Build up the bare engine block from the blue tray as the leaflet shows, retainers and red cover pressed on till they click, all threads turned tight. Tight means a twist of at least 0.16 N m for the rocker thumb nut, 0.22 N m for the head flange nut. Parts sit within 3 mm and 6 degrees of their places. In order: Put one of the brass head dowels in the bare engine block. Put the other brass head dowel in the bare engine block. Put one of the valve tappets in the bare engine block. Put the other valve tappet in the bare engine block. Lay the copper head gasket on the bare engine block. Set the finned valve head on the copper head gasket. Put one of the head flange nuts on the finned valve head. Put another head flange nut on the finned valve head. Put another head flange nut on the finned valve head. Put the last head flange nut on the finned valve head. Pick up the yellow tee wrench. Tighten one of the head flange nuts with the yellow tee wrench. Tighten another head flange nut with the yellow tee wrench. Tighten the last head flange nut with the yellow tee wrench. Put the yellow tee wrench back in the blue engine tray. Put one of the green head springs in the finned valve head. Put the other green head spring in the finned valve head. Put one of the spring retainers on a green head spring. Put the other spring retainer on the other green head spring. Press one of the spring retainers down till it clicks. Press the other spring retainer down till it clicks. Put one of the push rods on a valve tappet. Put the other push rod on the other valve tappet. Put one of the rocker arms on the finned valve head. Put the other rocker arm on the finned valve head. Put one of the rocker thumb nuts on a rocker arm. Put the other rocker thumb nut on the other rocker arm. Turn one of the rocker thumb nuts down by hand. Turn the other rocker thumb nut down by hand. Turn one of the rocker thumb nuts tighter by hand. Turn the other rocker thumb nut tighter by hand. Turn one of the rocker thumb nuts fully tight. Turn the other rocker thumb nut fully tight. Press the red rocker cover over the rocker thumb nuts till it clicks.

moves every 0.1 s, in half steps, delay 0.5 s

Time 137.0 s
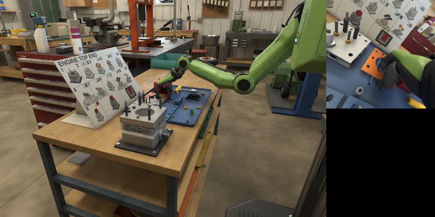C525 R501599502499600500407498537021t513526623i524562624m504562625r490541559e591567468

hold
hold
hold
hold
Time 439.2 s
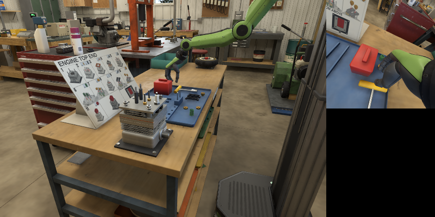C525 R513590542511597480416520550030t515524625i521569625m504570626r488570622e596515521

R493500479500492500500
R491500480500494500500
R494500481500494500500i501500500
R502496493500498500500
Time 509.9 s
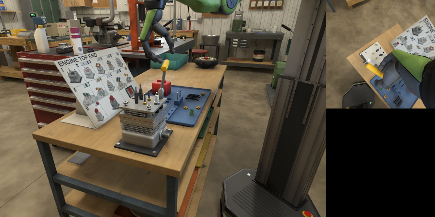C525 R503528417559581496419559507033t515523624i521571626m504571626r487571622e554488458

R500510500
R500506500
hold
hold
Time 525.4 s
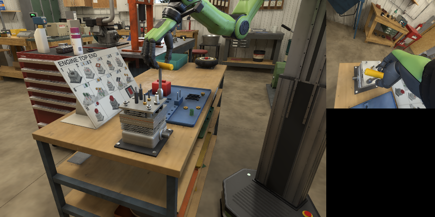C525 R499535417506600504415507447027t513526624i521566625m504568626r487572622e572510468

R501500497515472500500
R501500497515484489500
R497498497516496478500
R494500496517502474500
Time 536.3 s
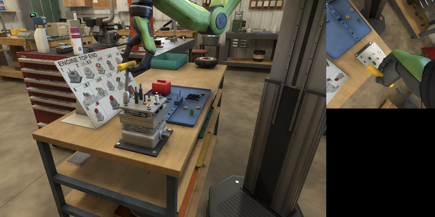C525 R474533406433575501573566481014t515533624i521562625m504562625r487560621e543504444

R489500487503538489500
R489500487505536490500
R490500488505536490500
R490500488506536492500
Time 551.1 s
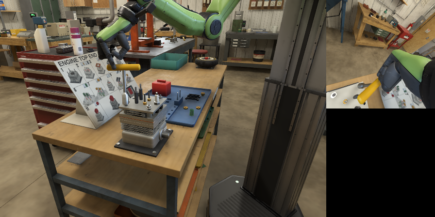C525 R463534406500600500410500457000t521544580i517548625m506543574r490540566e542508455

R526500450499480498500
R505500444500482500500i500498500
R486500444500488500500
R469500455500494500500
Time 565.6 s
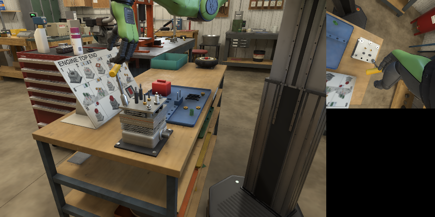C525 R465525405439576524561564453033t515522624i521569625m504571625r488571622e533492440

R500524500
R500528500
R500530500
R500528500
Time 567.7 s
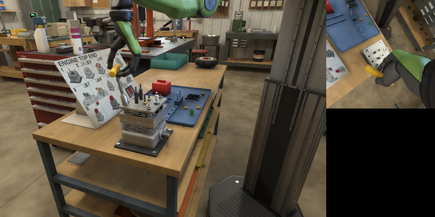C525 R465536403441580496580559503018t515530625i521563626m504563625r488564622e532490439

R502500499i499494499r500498499
R510498499r501497499
R516498499
R523500499498498501500
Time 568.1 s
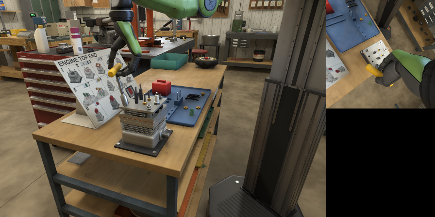C525 R465536403441580496580559503015t516532624i521562625m504562625r487561622e532490439

R523498501
R521498502499498498500
R515498500t500509497r500499499
R510500499t500508498
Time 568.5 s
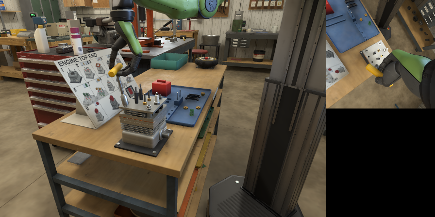C525 R466536403441581496581559503015t516531624i521562625m504561626r488561622e532490439

Rt499507498i500495498
Rt500508498i500494498m500495497r500499500
hold
Rt500510497
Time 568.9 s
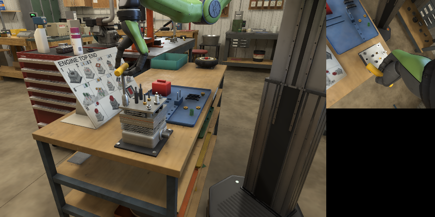C525 R470536403441581495581559504015t516532624i521562626m504561626r488560622e536495440

hold
hold
R501496502t500511497i500492498m500494498r500498499
R501496504500504500500t500514496i500491497m500493497
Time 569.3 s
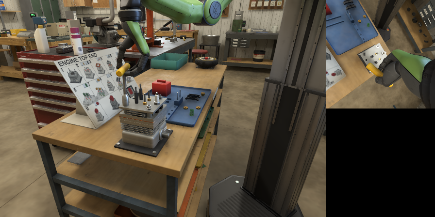C525 R471536403441581495581559504015t516532624i521562625m504561626r488561622e536496440

R501498502500520500500
R501498497500540500500t500513496m501494497r500499500
R499498492501564497500i500493498
R501498489501582497500t500512497
R501498489501590497500m500495498
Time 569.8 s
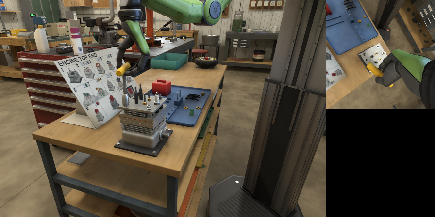C525 R471535403441581495581559503014t516532624i521562625m504561626r488560621e536496440

R501498489501590497500
R499498492502576499500t499511497
R500498494502554499500t499510497i499494498
R503498495500530500500t499508497i499495498
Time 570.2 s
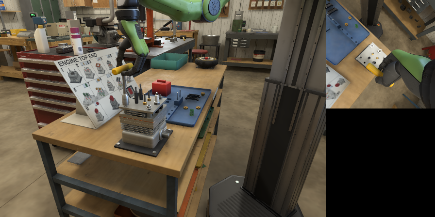C525 R471535404444581516577558475014t516532624i521562625m504561625r488560622e535493439

Rm500496498
Rt500507498
R502498499t500511497i500493498m500495498
R501498497500506500500t501518494i500489497m501493497r500497499
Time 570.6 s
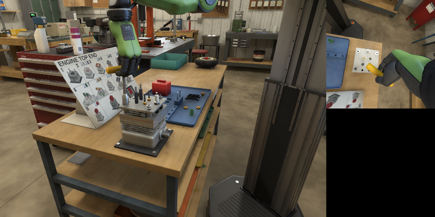C525 R471535403464581545551558436014t515532624i521562625m504561625r487560622e531486436

R499498496502540499500m501492497
R496498493502568499500
R496498495502552499500t500516495m500493497
R501498497500520500500t500515495i499491497
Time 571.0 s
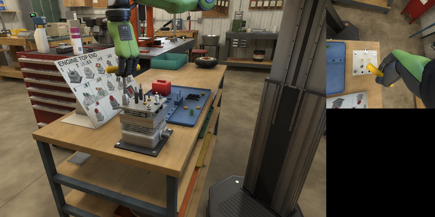C525 R471535403468581548545558432015t515532624i521562625m504561625r487560622e530484436

Rt500514496i499492497r501498499
Rt500513497i500493498m500494498
R501498497500506500500t500511497m501495498r500499500
R497498497500540500500i500494498
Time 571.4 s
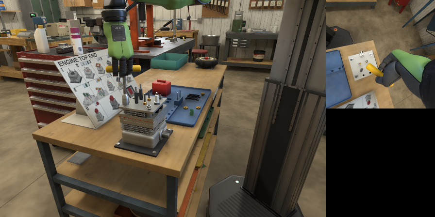C525 R471536402485581557522559422014t515532624i521562625m504561625r487560621e528480435

R494498496503570501500t500509497i500495498r500499500
R495498497501554502500t500507498i500496499m500496498
R499498498500522500500t500507498i500497499
R502498499500504500500t502509498
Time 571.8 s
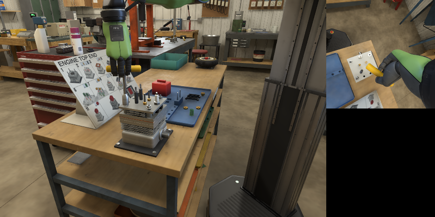C525 R471536403487581557519559421014t515532624i521562625m503561625r488560621e528479435

Rt502510497
R499498498500506500500t503512497i499496499m500495498r500497499
R496498499501540502500
R494498500501570502500t503513496i500495498m500494498r500496498
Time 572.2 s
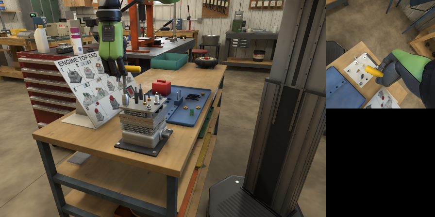C525 R471536402508580559491559420015t514531624i521561625m504561625r487562622e525474434

R494498500501556502500
Rt504512497i500496499
Rt505514497r501495498
Rt505515496
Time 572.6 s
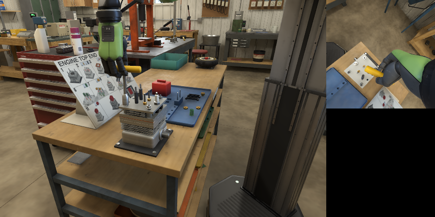C525 R471536402511580559487560421015t514531624i521561625m504561625r487562622e525472434

R499498503500508500500t505513497r501495498
R495498504501542502500t505511497i499498499m500494498r500497499
R493498504501572502500t505509498i500499500m500495498
R495498504501556502500t505508498i500501500m500495498r500497499
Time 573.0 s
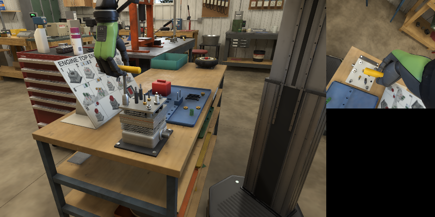C525 R471536401528580553463560429015t513531624i521560625m504561625r487564622e523469435

Rt504507498m500495498
Rm500495498
Ri500499500r500495498
R496496501500508500500t505511497i500497499m501494497
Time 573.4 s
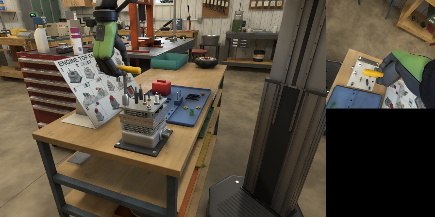C525 R471536401541580544445560442016t514530625i521560625m504562626r487565622e522470436

R493496504501542502500t505515496i499495499m501493497
R492496507501570502500
R494496508501556502500t506516496i499495499m500492497
hold
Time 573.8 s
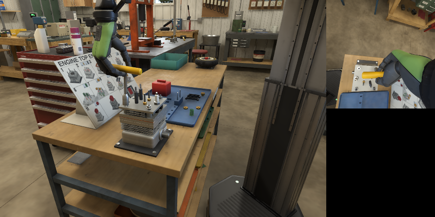C525 R471536401545580540440560447017t514530624i521561625m503562626r488566622e522471436

Rt507515496i500497499r500497499
Rt507512497i500498499m500493497
Rt505508498i500499500m500495498r500498499
Rt502503500i500499500m500498500r500499500
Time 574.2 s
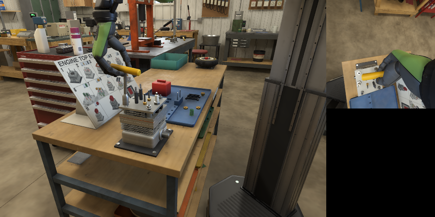C525 R471536401556580523425560471016t513530624i521560625m504562626r487566622e523473438

Rt500499500i499500500m500501500r500500501
Rt500498500i500502500m500502500r500501500
Rt500497500i500503500m500503499r500502499
Rt501496500i500504500m500504499r500503499
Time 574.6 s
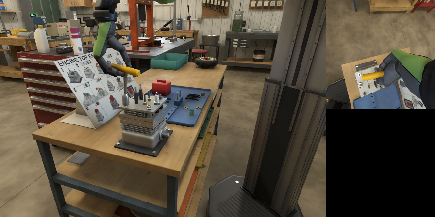C525 R471536400556580522425560472016t513530624i521561625m504562626r487567622e523474438

Rt502497500i500504500m500504499r500503499
Rt502499500i500503500m501502499
Rt502501500r500499500
R500502500m500499500r500497500
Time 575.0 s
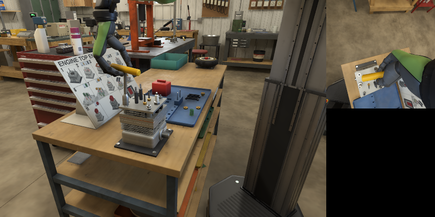C525 R471535401556580522425560472021t512528625i521562626m504565627r488570622e523474438

R500502500500498500500r500495500
R500500500500488500500t500501500
R502498499500472500500m500499500
R503498497500454500500
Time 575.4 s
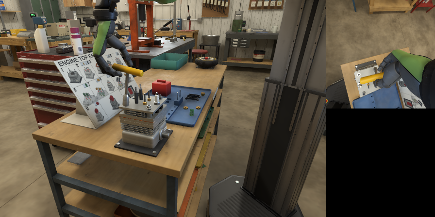C525 R471535401556580522425560473028t514525625i521567626m504569625r488573621e523474438

R505498496500442500500
R505500496500436500500
R505500496500436500500r500499500
R505498496500448500500
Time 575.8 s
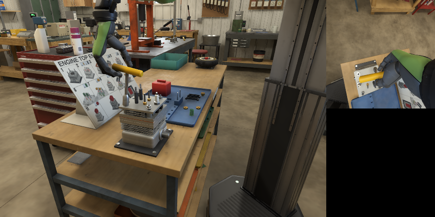C525 R471535401554580525426560468027t515525625i521567626m504568626r488569621e522473438

R503500497498462501500
R502500499496478506500
R503500501493490511500
R506502504490496516500
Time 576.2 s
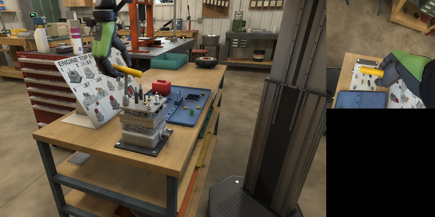C525 R471535402539580545447560440026t515526625i521567626m504567626r487568621e522470436

R506500504487496519500
R506500504488494521500
R505500503486494523500
R505502503486496523500
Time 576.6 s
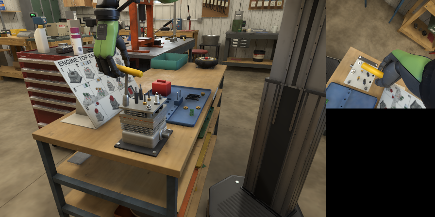C525 R471535401523583551461556427026t515526625i521567626m504567626r488567621e526478437

R505502503486496523500
R503500503486494523500
R503500503492496515500
hold
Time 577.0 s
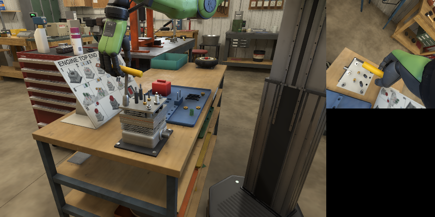C525 R471535402510589544457544421026t515526625i521567626m504567626r488567621e532491440

hold
hold
hold
R500500500
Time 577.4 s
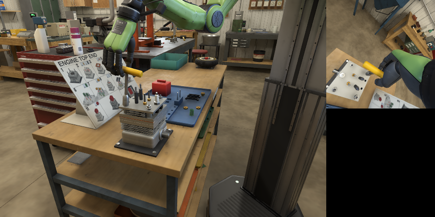C525 R472536402493594535454528416026t515526625i521567626m504567626r488567621e540502445

Rt500505500i500496500m500496500r500497500
Rt500507500i500494500m500494500r500495500
Rt500507500i500494500m500494500r500495500
Rt501505498i500497499m500498499r500495500
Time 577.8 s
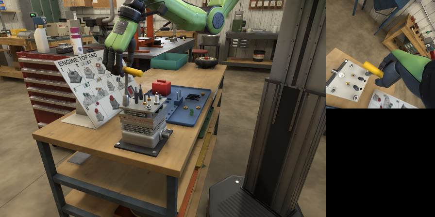C525 R471536402492594534454527416026t515526625i521567626m504567626r487567621e541503446

Rt502515495i500493497m500497498r500494500
Rt503525490i500488495m500494497r500497499
Rt503528489i500486495m500492497r501494498
Rt503532486i499484494m501491497r501493497
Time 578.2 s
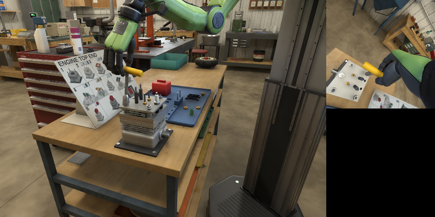C525 R471536402493594534454527416017t515531625i521563626m504563626r487564622e541503446

Rt503531486
Rt503530487i499484494r501494498
Rt503527488i500485494
R499496503496510499500t502525490i499486495m500493497
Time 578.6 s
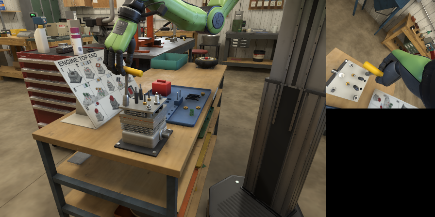C525 R471536402493594535454527416013t515533624i521560625m504562625r487563622e541503446

R499496503493520498500t502523491i499488496m500494497r500495498
R499496503491524499500t502521492i499489496
R498494501489524499500t502519493i500491497m500494498
R499494503489524499500t503518494m500494498
R499494503489524499500i499492497m500495498r501494498
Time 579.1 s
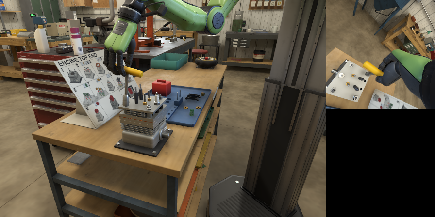C525 R471536402493594534454527416011t515534624i522560625m505561625r488562622e541503446

R499494503493516498500t505518494i499493498
Rt506518494i499495498
Rt507518494i500495498r500493497
Rt507517494
